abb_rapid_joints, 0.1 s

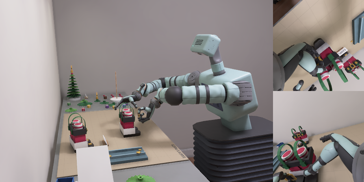R joints 54 75 -37 120 50 -39 128, 597 -160 130, 27 85 -45, 95 -31 -2, 81, tips 13 -20 98, 18 98 100, 3 99 99. L joints 109 15 -85 97 88 -130 -19, 549 -69 102, 98 20 0, 0 0 100, 9, tips 15 -23 91, 15 -52 92, 5 -36 61. Torso joints 124. Base. Camera 858 1347 539, -21 -96 -20, -98 22 -3
T_ROB_R: MoveAbsJ [54.0,75.0,-37.2,120.4,50.0,-38.6,127.7], vmax, fine, tool0;
T_ROB_R: g_MoveTo 80.6;
T_ROB_R: Set_thumb [12.7,-20.4,98.2];
T_ROB_R: Set_index [17.6,97.5,100.4];
T_ROB_R: Set_middle [3.1,98.9,99.4];
T_ROB_L: MoveAbsJ [108.8,14.8,-84.5,96.5,87.9,-129.6,-18.8], vmax, fine, tool0;
T_ROB_L: g_MoveTo 8.5;
T_ROB_L: Set_thumb [14.8,-23.0,90.8];
T_ROB_L: Set_index [14.8,-51.8,92.0];
T_ROB_L: Set_middle [5.4,-36.4,60.7];
Set_torso [124.2];
Set_base [0.0,0.0,0.0];

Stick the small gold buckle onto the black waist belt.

T_ROB_R: MoveAbsJ [54.7,72.1,-37.7,119.8,48.8,-40.7,128.3], vmax, fine, tool0;
T_ROB_R: Set_thumb [12.7,-20.5,98.1];
T_ROB_R: Set_index [18.3,100.6,98.2];
T_ROB_R: Set_middle [3.2,98.9,99.4];
T_ROB_L: MoveAbsJ [108.3,15.1,-84.6,95.6,86.4,-128.7,-20.6], vmax, fine, tool0;
T_ROB_L: g_MoveTo 7.4;
T_ROB_L: Set_thumb [14.8,-23.5,90.4];
T_ROB_L: Set_index [14.9,-49.8,91.8];
T_ROB_L: Set_middle [5.3,-36.5,60.9];
Set_base [0.1,-0.1,0.0];
